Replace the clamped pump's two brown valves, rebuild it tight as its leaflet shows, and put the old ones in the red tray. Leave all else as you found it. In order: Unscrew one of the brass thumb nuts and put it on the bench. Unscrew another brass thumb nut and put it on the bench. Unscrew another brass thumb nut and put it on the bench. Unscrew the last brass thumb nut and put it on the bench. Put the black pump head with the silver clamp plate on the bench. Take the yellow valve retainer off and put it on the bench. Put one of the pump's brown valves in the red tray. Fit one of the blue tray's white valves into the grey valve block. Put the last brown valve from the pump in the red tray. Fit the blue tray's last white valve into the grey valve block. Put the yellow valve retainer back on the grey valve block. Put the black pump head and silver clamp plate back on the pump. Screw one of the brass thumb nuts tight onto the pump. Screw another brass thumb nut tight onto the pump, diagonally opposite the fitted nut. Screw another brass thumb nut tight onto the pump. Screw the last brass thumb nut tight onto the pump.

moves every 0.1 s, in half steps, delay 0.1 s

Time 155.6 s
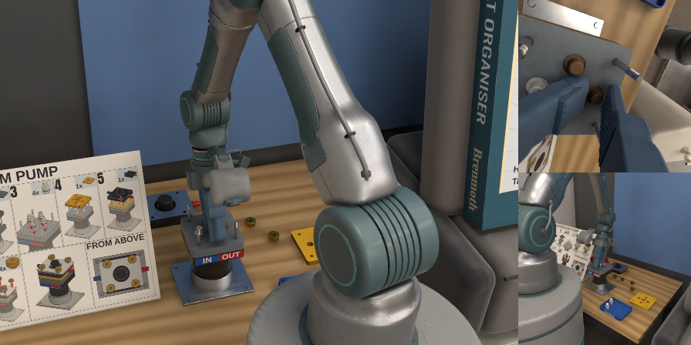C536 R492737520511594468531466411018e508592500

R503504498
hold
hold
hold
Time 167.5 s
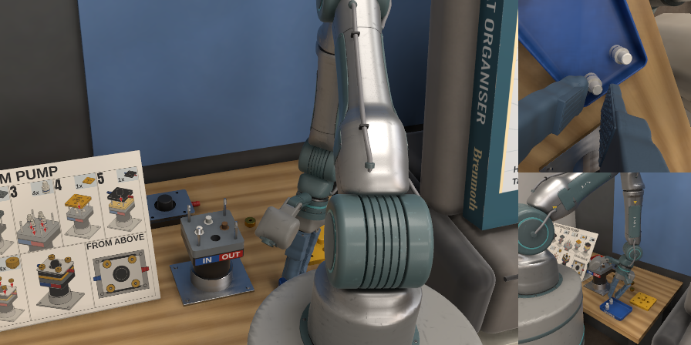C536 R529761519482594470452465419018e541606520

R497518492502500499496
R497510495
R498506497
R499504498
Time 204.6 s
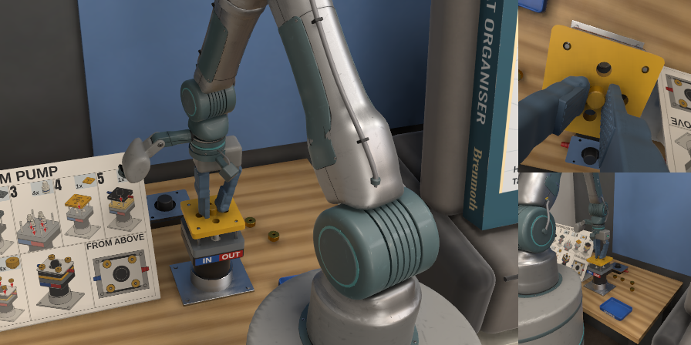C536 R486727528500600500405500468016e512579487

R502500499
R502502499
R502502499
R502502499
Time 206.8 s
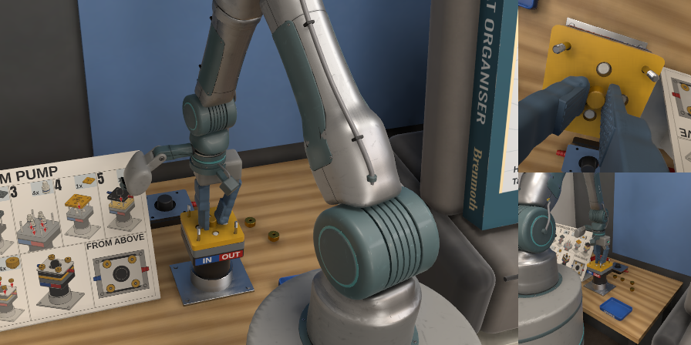C536 R486734528499600500405499468016e509583492

R502498499500500500511
hold
hold
hold
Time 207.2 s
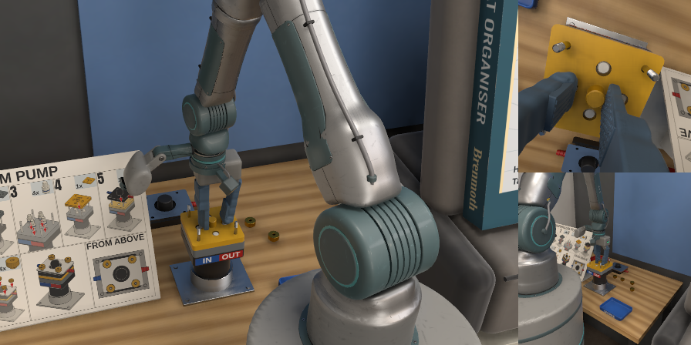C536 R486734528499600499405499468028e509584492

hold
R500498496502500499500
R500494496
R501480497
R502464499
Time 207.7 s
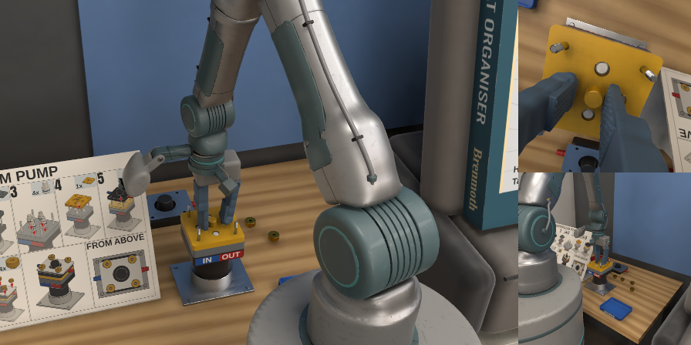C536 R486734528500600500405500468028e509583491

R502446499
R499438506500500500518
R484442527
R468456554
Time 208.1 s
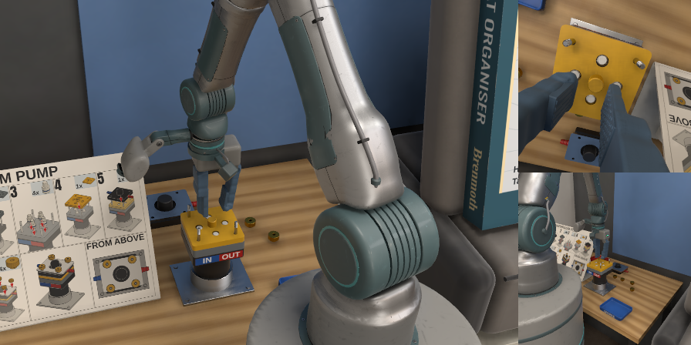C536 R486724528500600500405500468028e513577486

R454474580
R443486596
R439492601
R439496601
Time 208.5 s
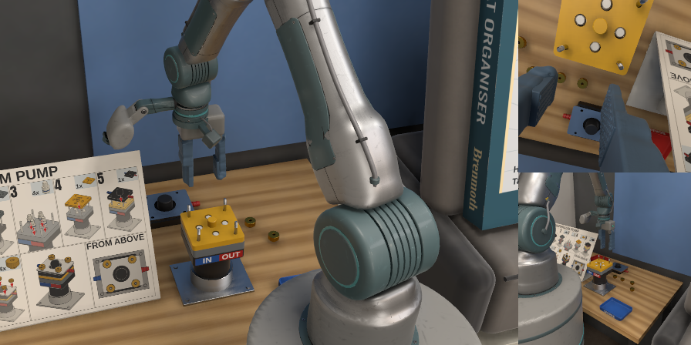C536 R476718544500600500405500468046e510582490

R440502600
R443516596
R447542588
R456570573
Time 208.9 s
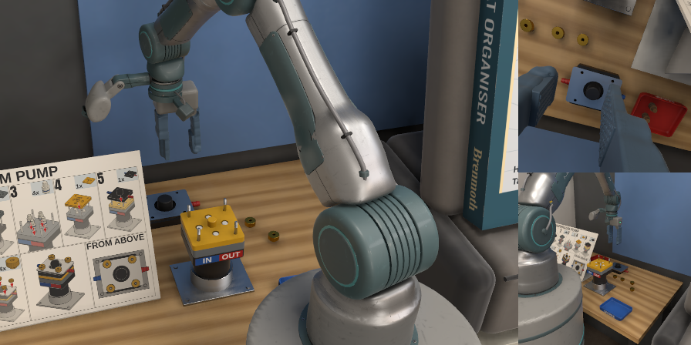C536 R462719566500600499405500468046e503596501

R472596549
R487608525503498501500
R498608508
R500592500
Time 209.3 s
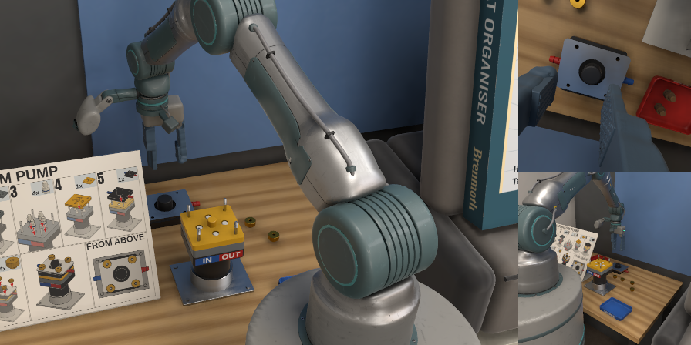C536 R455738577501600499405500467046e497617511

R503566498
R503540498
R503516498
hold
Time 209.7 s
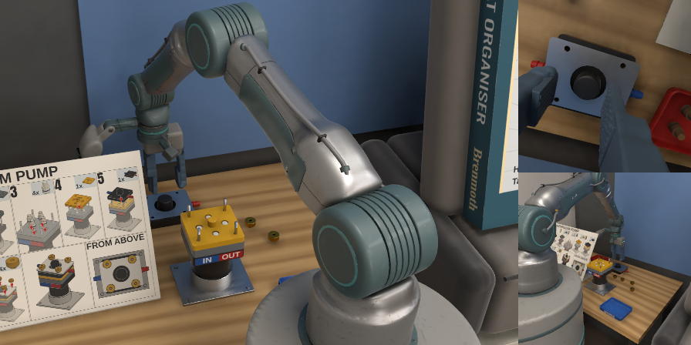C536 R455754577501600500406501467046e495628515

hold
hold
R500510504
R499524510
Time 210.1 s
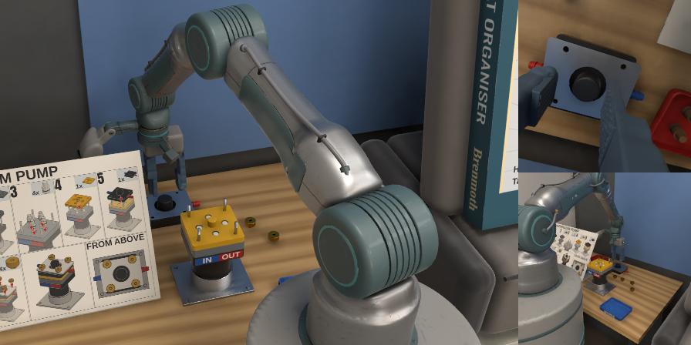C536 R455755577500600500406500467046e495628515

R499534510
R499536510
R500532507
R503526501501500502494
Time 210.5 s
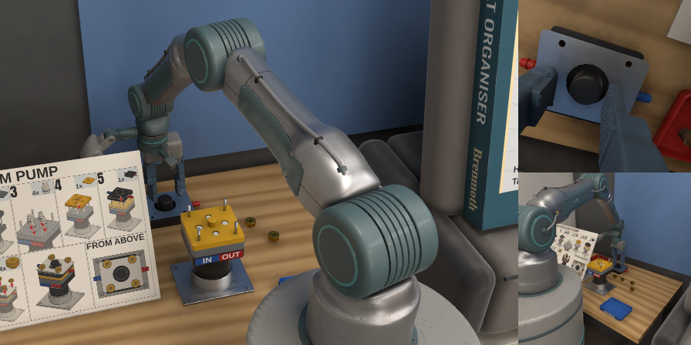C536 R455761580501600500406500467046e494636517

R504516500
R507506500
hold
hold
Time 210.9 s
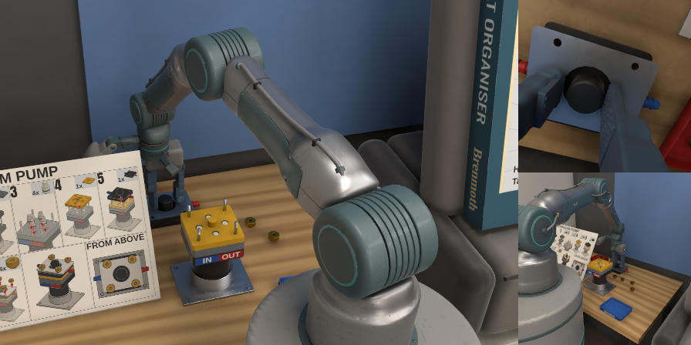C536 R455766580500600500406500467040e494639517

hold
R501496497500500500482
hold
hold
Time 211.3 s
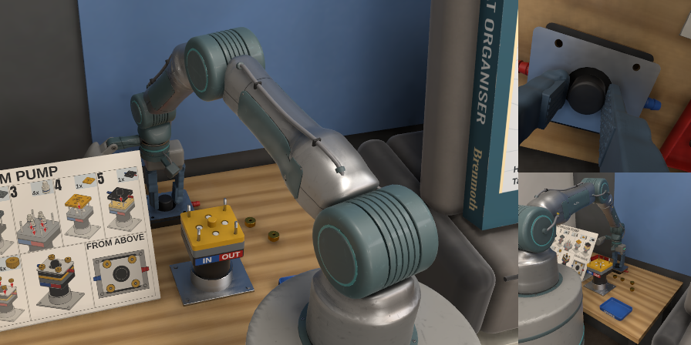C536 R455766580500600500406500467033e494639517

hold
hold
hold
R503484498
R503468498
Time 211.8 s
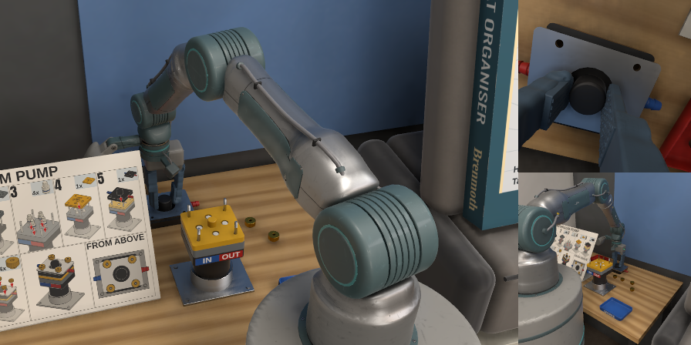C536 R455766580500600500406500467032e494639517

R502444499
R503422498
R503398498
R503382498
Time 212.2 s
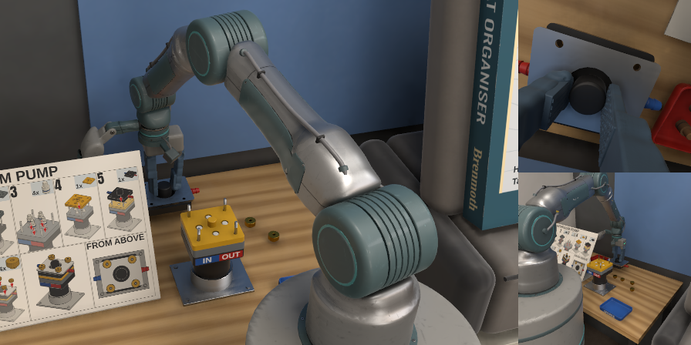C536 R455754580500600500406500467032e495631516

R503372498
R503370498
R503368498
R504368495
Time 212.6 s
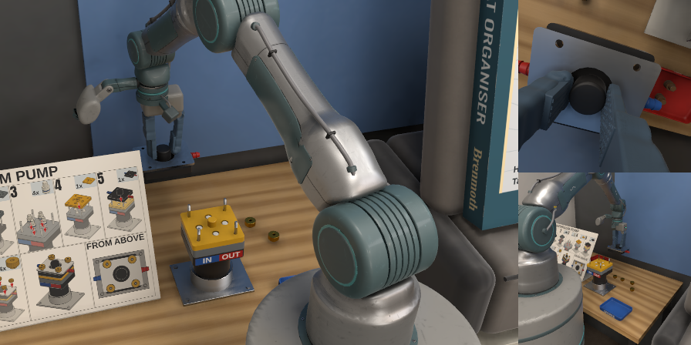C536 R455728580500600500406500467032e498614511

R511372484
R520382468
R533404443
R543428423
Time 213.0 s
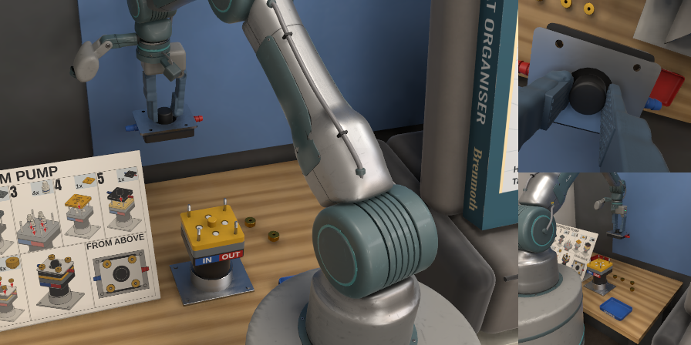C536 R457702576500600501406500467032e503598503

R554456403
R562476394
R564492388
R564498388
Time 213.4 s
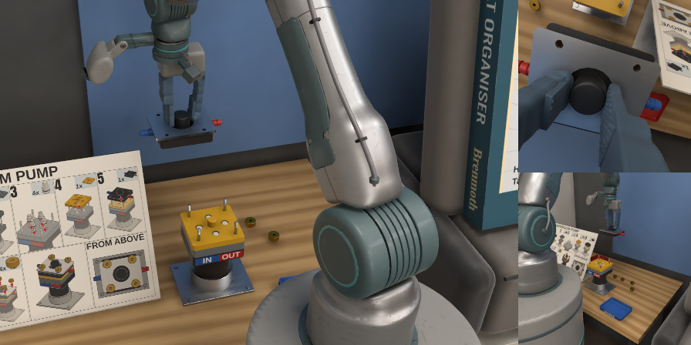C536 R469695556499600501406500467032e511580488

R564506388
R561514395
R549532414
R534548438
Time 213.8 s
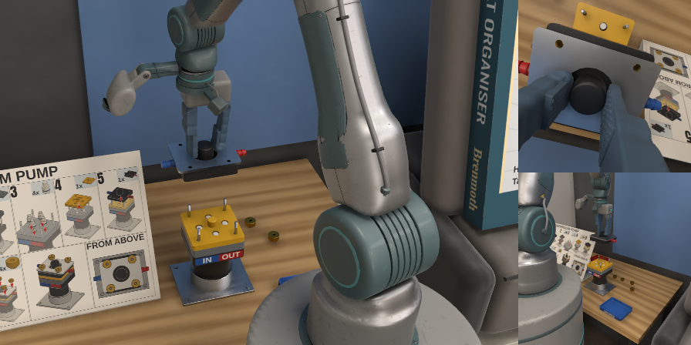C536 R481697533499600501406500467032e520568474

R517564468
R509572487
R504564495
R502548496
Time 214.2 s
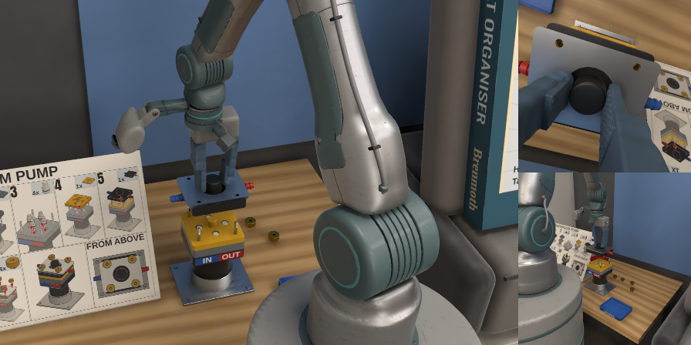C536 R485712527500600500406500467032e517570477

R502532496
R503522498
R502510499
hold
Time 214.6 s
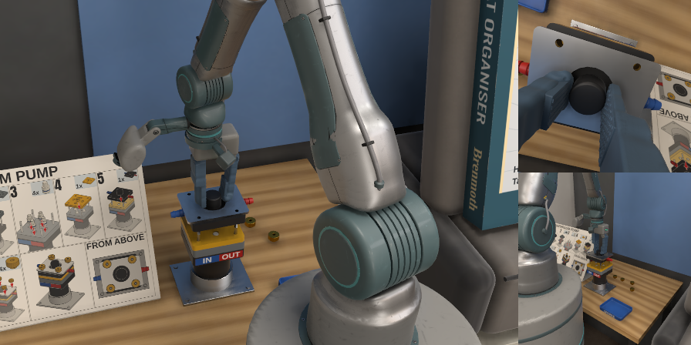C536 R485720527500600500406500467032e514575482

hold
hold
R503498498
R503500501
R503502501
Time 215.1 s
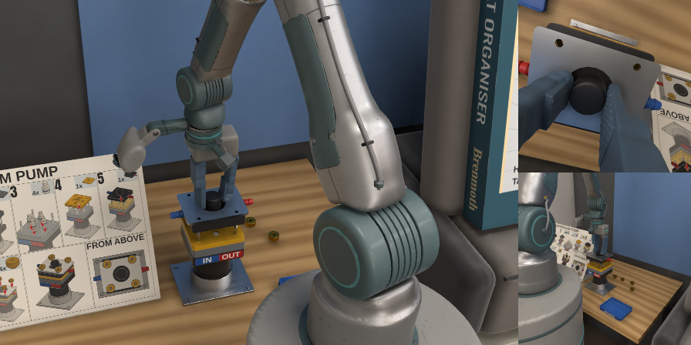C536 R485720527500600500406500467032e514575482

R503504501
R502506499
R502506499
R501508497
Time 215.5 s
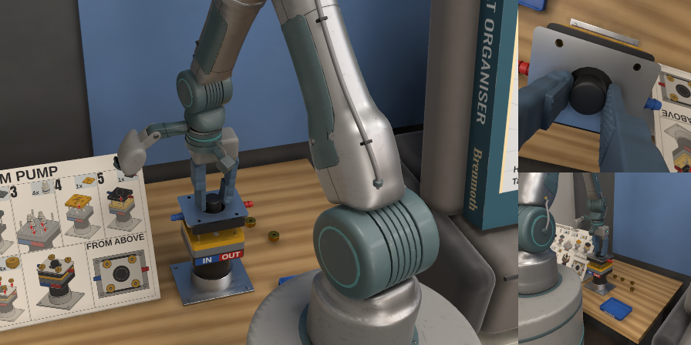C536 R485722527500600500406500467032e513576484

R503508498
R503506498
R503504498
R502502499
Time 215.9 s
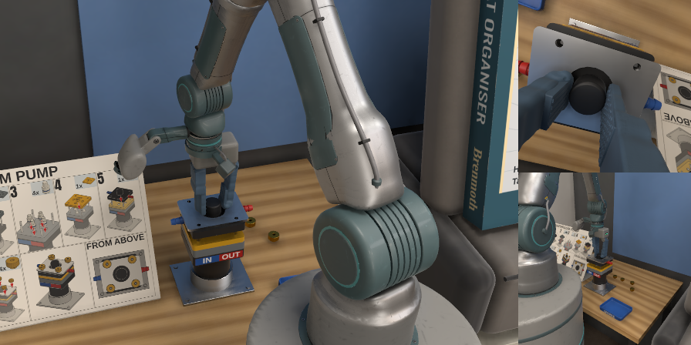C536 R485724527500600500406500467032e512577485

hold
R500500500
R499500498
R501500497
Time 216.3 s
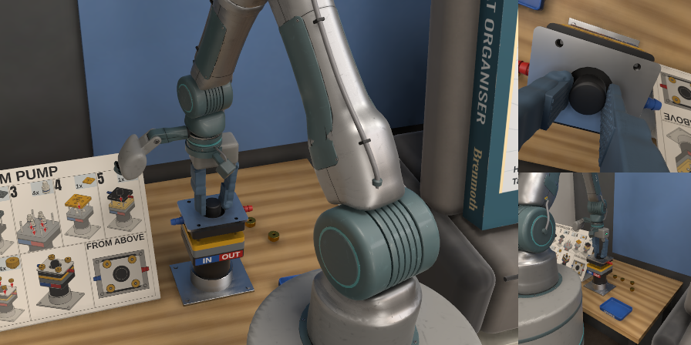C536 R485724527500600500406500467032e512578485

R502500496
hold
R505500497
R504500500
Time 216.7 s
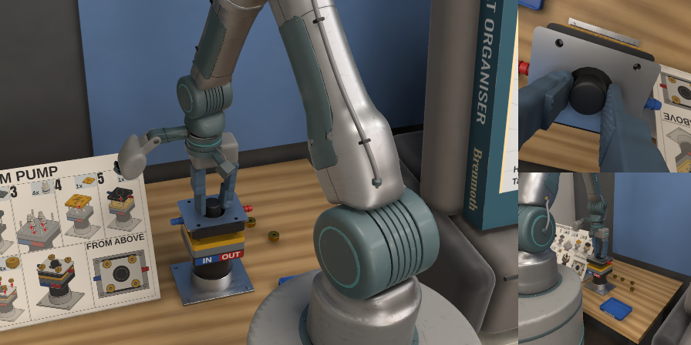C536 R484724527500600500406500467032e512577485

R503502501
hold
R502504499
R502508499
R502496499500500500500
hold
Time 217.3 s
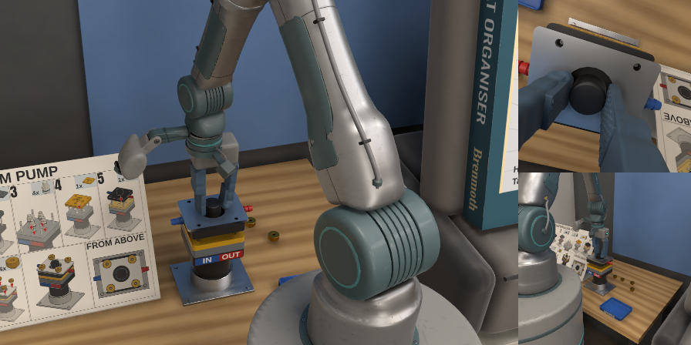C536 R485724527500600500406500467032e512578486

hold
hold
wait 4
R502496496502500499500
R502498496
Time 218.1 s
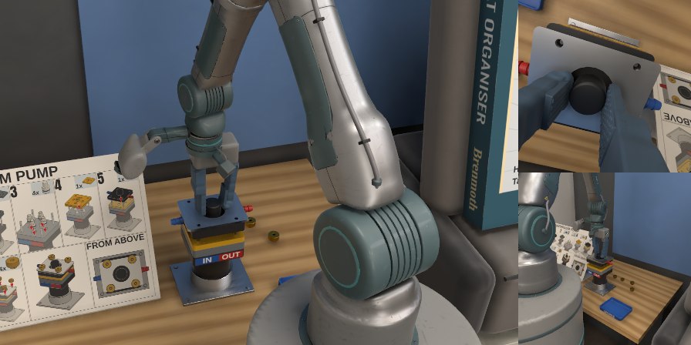C536 R485724527500600500406499467032e512578485

R502500496
R501500497
R501498497
R502496496
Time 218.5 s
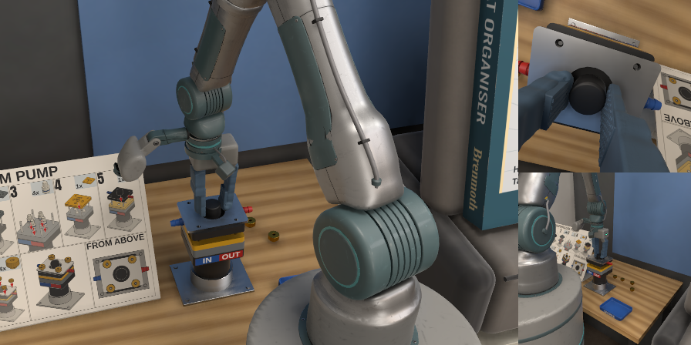C536 R484725527500600500406500467032e512578485

R505496497
R504496500
R504496502
R501496502
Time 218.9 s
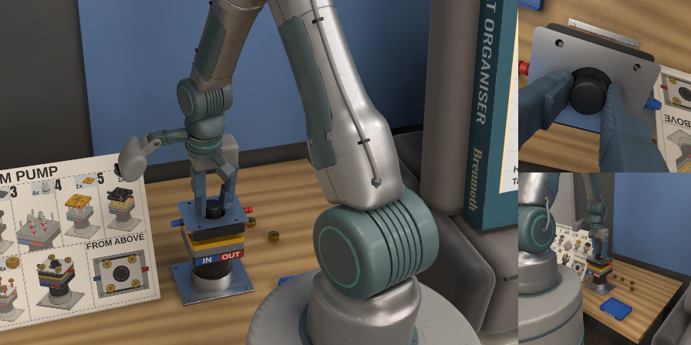C536 R485725527500600500406500467032e512578486

R499496498
hold
R500496496
R502498496
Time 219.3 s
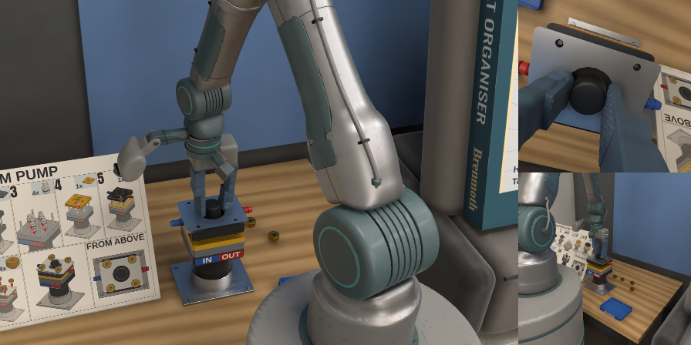C536 R484725527500600500406500467032e511578486

R503500498
R503502498
R502504499
R502506499
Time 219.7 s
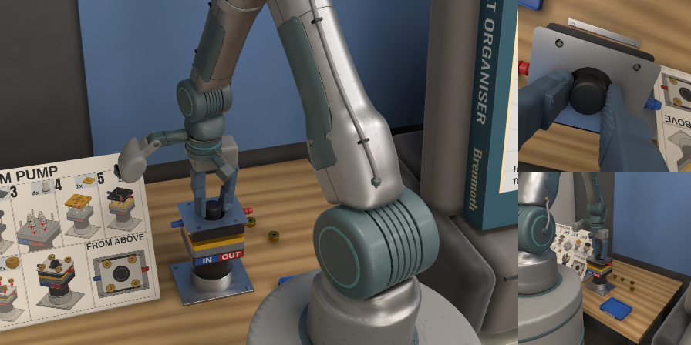C536 R485726527500600500406500467032e511578486

R502508499
R502508499
R502508499
R502504499
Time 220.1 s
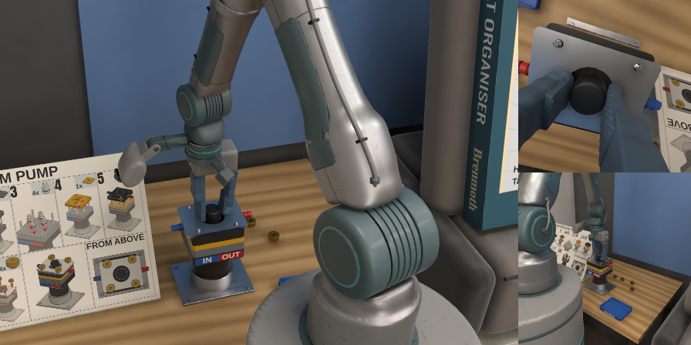C536 R484728527500600500406500467032e510580487

hold
hold
R502496499500500500500
hold
hold
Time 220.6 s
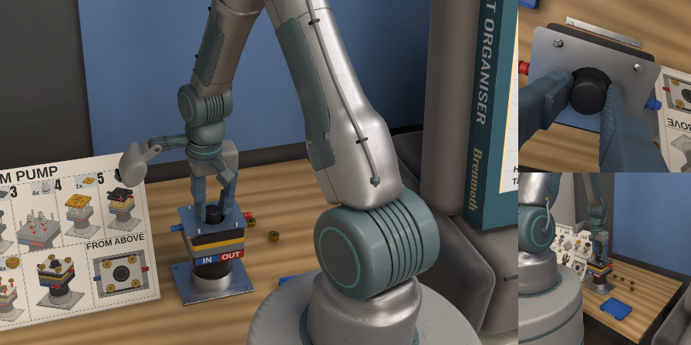C536 R484729527499600500406499467032e510580488

hold
R502498499500500500514
hold
hold
hold
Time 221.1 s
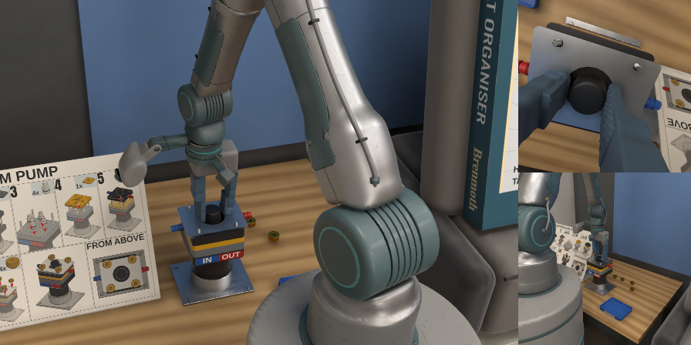C536 R484729527499600500406499467043e510580488

hold
R500500496
R497502495
hold
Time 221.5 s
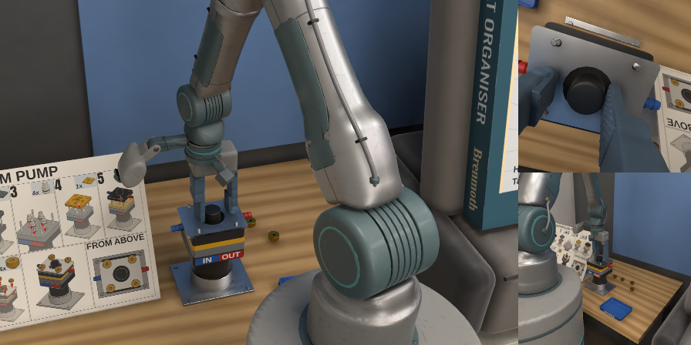C536 R484729527499600500406499467046e510580488

R501498497
R502500496
R503502498
hold
